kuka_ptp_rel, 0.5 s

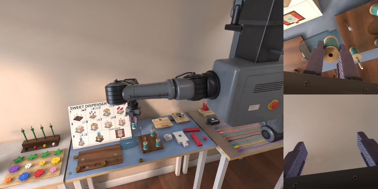R joints -10 6 1 138 -2 -20 -23, 513 -245 472, 95 6 31, 10 87 -49, 94. L joints 74 84 -90 110 -75 -7 -93, 359 474 170, 0 1 -100, -47 -88 -1, 27. Torso joints 506. Base. Camera -555 608 845, 88 -19 -44, -22 -98 -2

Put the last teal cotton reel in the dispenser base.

L: PTP_REL {A1 2.75, A2 -4.61, A3 -3.09, A4 3.22, A5 -0.45, A6 -1.39, A7 7.76}
L: GRIP(17.9)
